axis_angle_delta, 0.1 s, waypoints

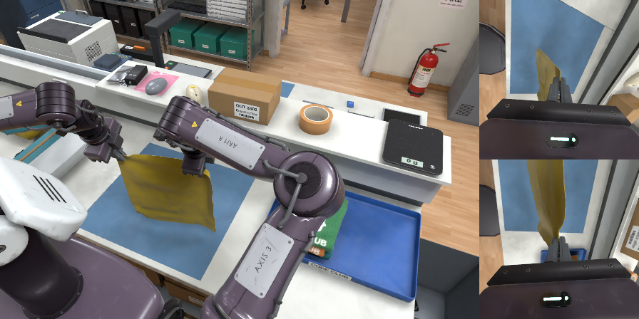R 502 26 316, 31 15 -94, 92 20 33, 2. L 454 257 315, 35 0 -94, 92 19 34, 2. Base. Camera -15 -320 975, 64 28 -72, 40 -92 -1

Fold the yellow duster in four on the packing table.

right position: 1.7 -1.4 0.0; rotation: -0.01 0.21 -0.98 5.1; gripper: 0.0
left position: 3.5 -0.6 0.0; rotation: -0.14 0.20 -0.97 2.1; gripper: 0.0
base: 0.0 0.0 0.0
